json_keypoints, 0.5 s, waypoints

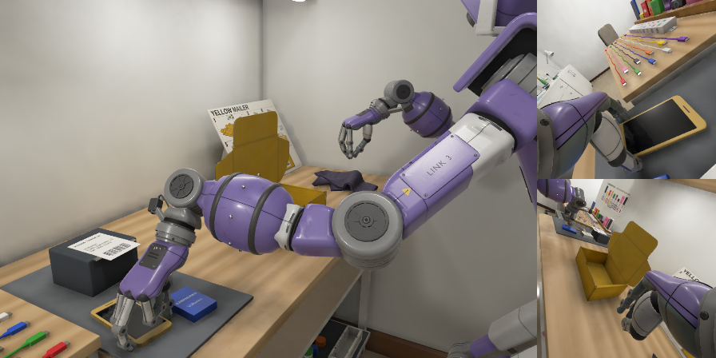R 471 -217 942, 13 11 -98, 76 63 17, 2, tips 9 34 121, 25 52 126, 3 50 126, -12 51 122. L 537 531 801, 0 0 -100, 1 -100 0, 69, tips 14 -3 125, 24 -85 125, 6 -89 124, -10 -40 61. Base. Camera 84 930 1214, 48 -83 -28, -86 -50 0
{"right": {"points": [455.1, -230.9, 1059.8, 462.7, -224.0, 939.7, 479.1, -210.5, 943.5], "thumb": [9.2, 34.2, 120.8], "index": [24.8, 51.6, 126.1], "middle": [3.1, 50.1, 125.7], "ring": [-12.4, 51.2, 122.1]}, "left": {"points": [536.7, 531.3, 921.0, 537.7, 486.2, 801.1, 536.7, 575.6, 800.8], "thumb": [14.5, -2.5, 124.5], "index": [23.9, -84.8, 125.0], "middle": [6.2, -89.0, 124.4], "ring": [-10.1, -40.2, 60.8]}, "base": [0.0, 0.0, 0.000]}

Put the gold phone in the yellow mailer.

{"right": {"points": [455.6, -230.0, 1059.5, 463.4, -222.9, 939.6, 478.6, -210.3, 943.0], "thumb": [13.1, 35.9, 123.7], "index": [22.5, 50.3, 126.0], "middle": [4.1, 50.1, 125.7], "ring": [-12.3, 51.6, 122.0]}, "left": {"points": [574.8, 525.7, 932.2, 569.7, 473.1, 812.5, 580.3, 576.9, 811.9], "thumb": [15.4, 2.7, 124.6], "index": [24.0, -97.2, 125.3], "middle": [6.3, -96.1, 125.2], "ring": [-10.1, -40.2, 65.2]}, "base": [0.3, 0.1, 0.000]}
